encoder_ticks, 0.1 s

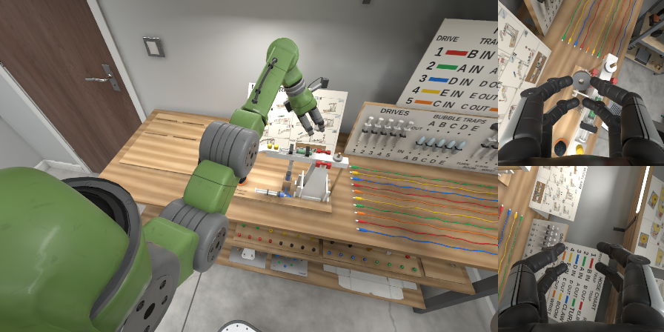R joints 26 30 60 45 99 -111 -14, 699 -248 493, 67 66 -34, 15 33 93, 46, tips 18 -31 146, 18 31 146, -18 31 146, -18 -31 146. L joints 5 46 55 7 71 -121 83, 708 127 296, 18 -48 -86, -78 -60 17, 24, tips 18 20 146, 18 -20 146, -18 -9 143, -18 10 143. Torso joints 768. Base. Head 29 49. Camera 105 37 762, 58 32 -75, 48 -88 0
2343,2390,2726,2557,3169,791,1886,46,18,-31,146,18,31,146,-18,31,146,-18,-31,146,2104,2574,2669,2130,2857,673,2995,24,18,20,146,18,-20,146,-18,-9,143,-18,10,143,768,0,0,2048,2375,2601

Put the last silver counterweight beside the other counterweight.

2343,2389,2727,2557,3169,791,1887,46,18,-31,146,18,32,146,-18,30,147,-18,-30,147,2058,2497,2729,2171,2873,656,2899,9,18,13,144,18,-9,143,-18,-9,143,-18,10,143,768,0,0,2048,2376,2601
